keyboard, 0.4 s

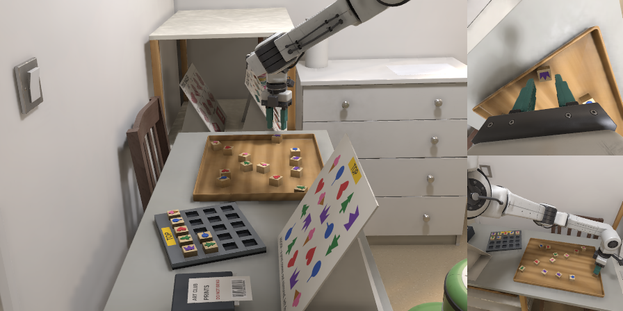R 131 593 1833, 0 100 0, 90 0 -44, 40. Base. Camera 660, -1 36 93, 100 3 0

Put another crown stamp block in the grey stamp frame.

> a2 f30 s2 q1
